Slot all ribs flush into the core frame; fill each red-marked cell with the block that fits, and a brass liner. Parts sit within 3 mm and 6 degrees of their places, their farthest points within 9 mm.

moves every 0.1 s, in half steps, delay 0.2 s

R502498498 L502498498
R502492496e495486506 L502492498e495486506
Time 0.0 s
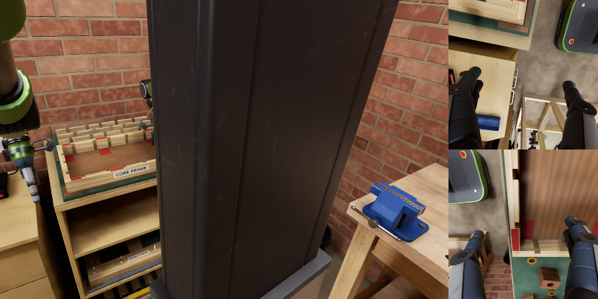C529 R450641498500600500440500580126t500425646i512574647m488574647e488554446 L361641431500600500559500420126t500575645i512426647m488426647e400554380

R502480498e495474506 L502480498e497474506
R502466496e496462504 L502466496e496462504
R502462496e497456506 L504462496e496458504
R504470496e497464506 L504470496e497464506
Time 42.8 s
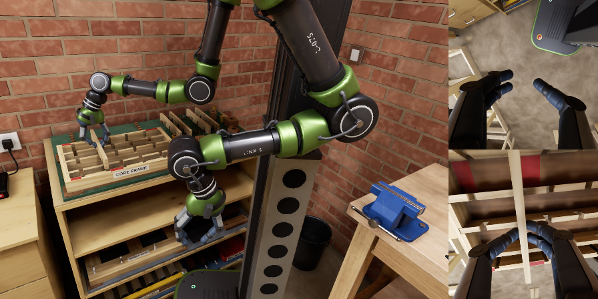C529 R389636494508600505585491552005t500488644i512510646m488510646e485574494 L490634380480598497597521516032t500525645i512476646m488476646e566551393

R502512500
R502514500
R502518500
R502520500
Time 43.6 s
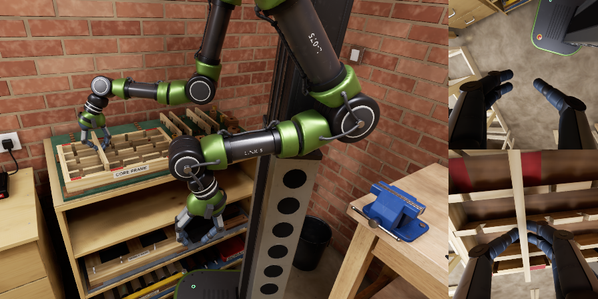C529 R389640494507600505585491552005t500488643i512510646m488510646e485574494 L490634380479598497597521516032t500525645i512476646m488476646e566551393

hold
hold
hold
Rt500520490i500479490m500480490
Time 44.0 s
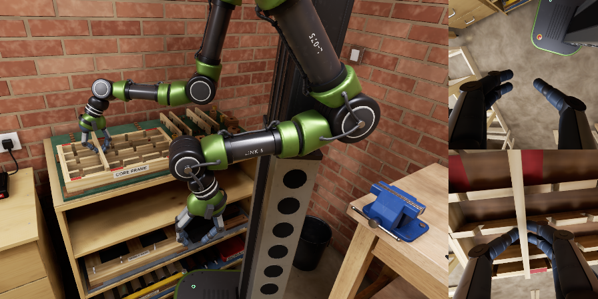C529 R389642494507600505585492552005t500488643i512510646m488510646e485574494 L490634380479598497597521516032t500525645i512476646m488476646e566551393

R498510504t500507497i500493497m500493497
R500494504t500499500i500501500m500501500
R498474504t500498500i500502500m500502500
R496462502498500502500t500497500i500502500m500503500
R492458497495500508500t500497500i500503500m500503500
R487470491491500515500
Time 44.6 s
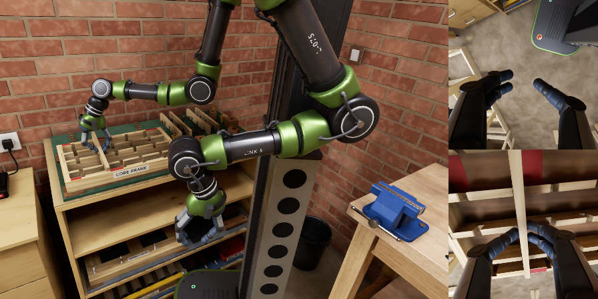C529 R389639494507600505585492552011t500485644i512513647m488513647e486575494 L490634380480598497597521516032t500525645i512476646m488476646e566551393

R483484487488500521500t500501500i500503500m500503500
R483496487488500519500t500499501i500504500m500504500
R487504491489500515500t500498501
R494516495t500497501
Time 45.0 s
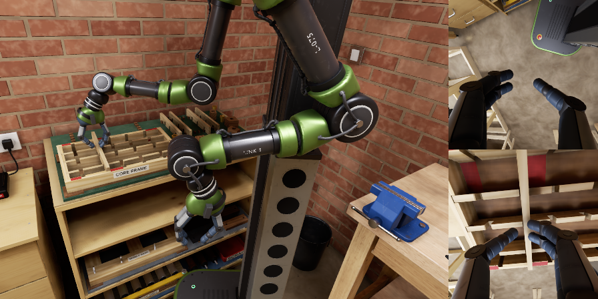C529 R387636493499600500585501553015t500484644i512516647m488516646e488575494 L490634380480598497597521516032t500525645i512476646m488476646e566551393

R498526498
R502536500i500501501
R502544500i500502502
R502550500
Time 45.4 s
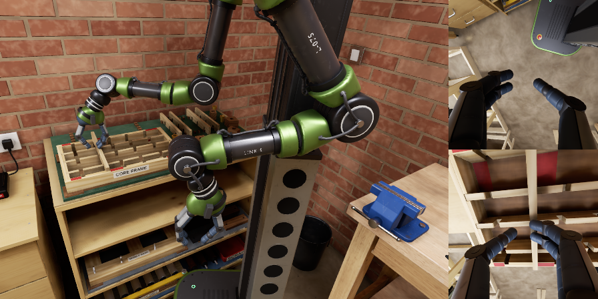C529 R385637492494600497585507552020t500481645i512517645m488518646e488575494 L490634380479598497597521516032t500525645i512476646m488476646e566551393

R500552498m500502501
R502546498
R504544500
R504534500
